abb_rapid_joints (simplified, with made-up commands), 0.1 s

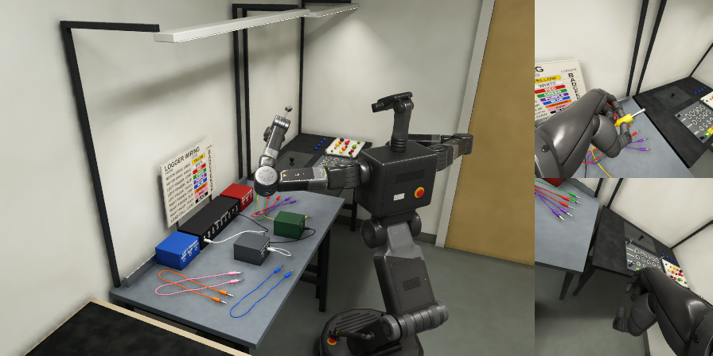R joints 80 68 -86 120 61 -56 39, 445 -244 1000, 0 0 -100, 94 34 0, 16, tips 17 25 106, 17 69 108, 6 43 74, -10 40 66, -22 39 60. L joints 75 77 -44 116 76 -72 84, 475 320 1244, 36 -57 -74, -85 -53 0, 0, tips 18 -36 105, 19 -58 108, 7 -44 63, -10 -42 56, -22 -42 51. Torso joints 355. Base. Camera -1291 1092 1947, 84 -34 -43, -38 -93 -1
T_ROB_R: MoveAbsJ [80.1,68.4,-86.2,120.3,61.2,-56.1,39.4], v10, fine, tool0;
T_ROB_R: g_MoveTo 16.0;
T_ROB_R: Set_thumb [17.1,25.0,106.1];
T_ROB_R: Set_index [17.4,68.6,107.7];
T_ROB_R: Set_middle [6.4,43.4,73.9];
T_ROB_R: Set_ring [-10.0,40.2,66.3];
T_ROB_R: Set_little [-21.5,38.9,59.7];
T_ROB_L: MoveAbsJ [75.3,77.3,-44.3,116.2,75.6,-71.6,84.5], v10, fine, tool0;
T_ROB_L: g_MoveTo 0.0;
T_ROB_L: Set_thumb [17.7,-35.9,105.3];
T_ROB_L: Set_index [18.9,-57.6,107.5];
T_ROB_L: Set_middle [6.5,-44.3,62.9];
T_ROB_L: Set_ring [-10.4,-42.1,56.1];
T_ROB_L: Set_little [-22.0,-41.9,50.9];
Set_torso [355.4];
Set_base [0.0,0.0,0.0];

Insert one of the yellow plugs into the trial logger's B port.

T_ROB_R: MoveAbsJ [80.0,68.3,-86.2,120.2,61.1,-56.0,39.5], v10, fine, tool0;
T_ROB_R: g_MoveTo 15.7;
T_ROB_R: Set_thumb [17.1,24.8,106.1];
T_ROB_R: Set_middle [6.4,43.5,74.0];
T_ROB_R: Set_little [-21.3,38.8,59.8];
T_ROB_L: MoveAbsJ [81.5,74.2,-40.5,112.0,75.6,-78.2,87.9], v400, fine, tool0;
T_ROB_L: Set_thumb [20.6,-55.6,92.7];
T_ROB_L: Set_index [22.8,-36.6,91.4];
T_ROB_L: Set_middle [6.6,-44.4,62.9];
T_ROB_L: Set_ring [-10.6,-42.3,56.0];
T_ROB_L: Set_little [-21.3,-41.1,51.3];
Set_base [-0.1,0.1,0.0];
